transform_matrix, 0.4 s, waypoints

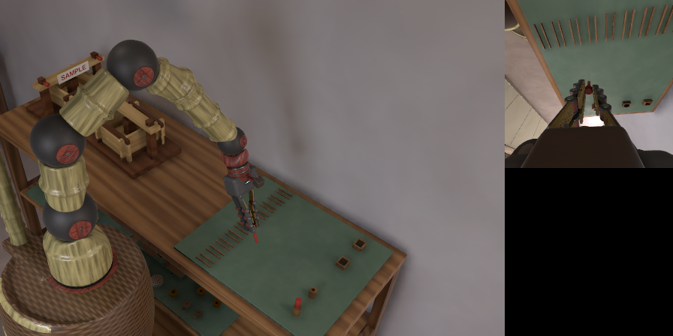R 478 -218 953, -2 -35 -94, 100 -8 0, 15. Base. Camera -433 -887 2161, 60 45 -66, 63 -77 5
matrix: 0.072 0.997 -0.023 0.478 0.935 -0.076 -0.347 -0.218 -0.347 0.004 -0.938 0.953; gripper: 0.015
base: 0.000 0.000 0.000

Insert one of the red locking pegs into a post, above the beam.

matrix: -0.183 0.976 0.118 0.478 0.814 0.218 -0.538 -0.064 -0.551 -0.003 -0.835 0.957; gripper: 0.009
